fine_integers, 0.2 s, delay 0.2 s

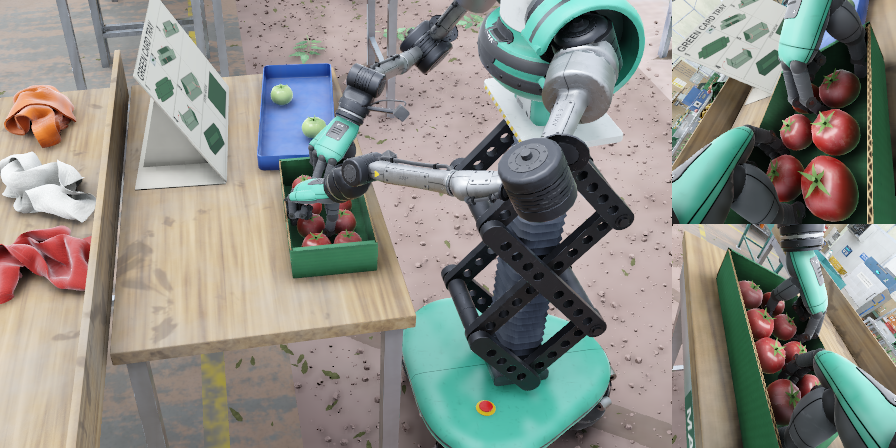R 418 9 25, 10 0 -100, 71 70 7, 57, tips 15 11 124, 24 82 125, 6 83 126, -10 42 58, -22 42 54. L 482 135 24, 17 0 -99, -62 78 -11, 57, tips 15 -11 124, 24 -82 125, 7 -83 125, -10 -41 59, -22 -41 54. Base. Camera 618 1382 1003, -11 -78 -61, -99 16 -2
41812,883,2484,11903,28102,592,5712,1478,1057,12448,2413,8242,12511,626,8297,12564,-977,4167,5850,-2215,4162,5351,48201,13502,2420,-9938,28107,-874,5710,1498,-1066,12420,2398,-8220,12535,665,-8332,12536,-1030,-4132,5891,-2226,-4128,5398,0,0,0

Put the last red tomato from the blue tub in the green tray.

41829,887,4523,11903,28106,596,5800,1490,995,12446,2410,8281,12510,622,8338,12566,-976,4010,6558,-2149,3979,5917,48282,13469,4452,-9957,28112,-869,6010,1512,-1053,12418,2398,-8320,12535,656,-8703,12533,-1027,-4073,6288,-2109,-3919,5902,8,-3,-1
